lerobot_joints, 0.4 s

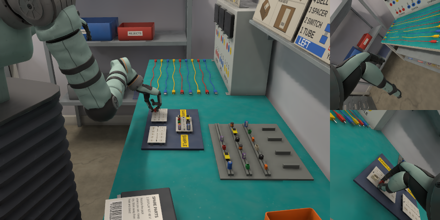R joints 16 12 -15 91 12 -119 124, 450 -299 34, 3 -10 -99, 35 -93 11, 0, tips 13 31 105, 13 50 106, 5 37 59. L joints 49 12 -22 96 53 -123 78, 554 83 256, 0 0 -100, -100 0 0, 81, tips 13 10 103, 18 -89 104, 3 -89 105. Torso joints 309. Base. Camera -493 -743 511, 84 35 -42, 38 -92 -2
{"right_j1.pos": 15.8, "right_j2.pos": 11.5, "right_j3.pos": -15.3, "right_j4.pos": 91.3, "right_j5.pos": 11.5, "right_j6.pos": -119.4, "right_j7.pos": 123.9, "right_grip.pos": 0, "right_thumb_x.pos": 12.9, "right_thumb_y.pos": 30.6, "right_thumb_z.pos": 104.8, "right_index_x.pos": 13.4, "right_index_y.pos": 49.7, "right_index_z.pos": 105.8, "right_middle_x.pos": 5.4, "right_middle_y.pos": 36.9, "right_middle_z.pos": 59.2, "left_j1.pos": 48.8, "left_j2.pos": 12.5, "left_j3.pos": -21.5, "left_j4.pos": 95.7, "left_j5.pos": 52.8, "left_j6.pos": -122.7, "left_j7.pos": 77.8, "left_grip.pos": 100, "left_thumb_x.pos": 12.7, "left_thumb_y.pos": 10.3, "left_thumb_z.pos": 103.3, "left_index_x.pos": 17.8, "left_index_y.pos": -89.0, "left_index_z.pos": 104.3, "left_middle_x.pos": 3.4, "left_middle_y.pos": -89.5, "left_middle_z.pos": 105.3, "t1.pos": 308.6, "forward.pos": 0.0, "left.pos": 0.0, "turn_left.pos": 0.0}

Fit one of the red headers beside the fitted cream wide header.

{"right_j1.pos": 15.8, "right_j2.pos": 11.5, "right_j3.pos": -15.0, "right_j4.pos": 91.7, "right_j5.pos": 11.7, "right_j6.pos": -119.7, "right_j7.pos": 123.6, "right_grip.pos": 0, "right_thumb_x.pos": 13.6, "right_thumb_y.pos": 35.2, "right_thumb_z.pos": 103.7, "right_index_x.pos": 14.0, "right_index_y.pos": 45.2, "right_index_z.pos": 104.6, "right_middle_x.pos": 5.3, "right_middle_y.pos": 36.8, "right_middle_z.pos": 59.6, "left_j1.pos": 48.8, "left_j2.pos": 12.5, "left_j3.pos": -21.5, "left_j4.pos": 95.7, "left_j5.pos": 52.8, "left_j6.pos": -122.7, "left_j7.pos": 77.7, "left_grip.pos": 100, "left_thumb_x.pos": 12.7, "left_thumb_y.pos": 10.3, "left_thumb_z.pos": 103.3, "left_index_x.pos": 17.8, "left_index_y.pos": -89.0, "left_index_z.pos": 104.3, "left_middle_x.pos": 3.4, "left_middle_y.pos": -89.5, "left_middle_z.pos": 105.3, "t1.pos": 308.6, "forward.pos": 0.1, "left.pos": 0.0, "turn_left.pos": 0.0}
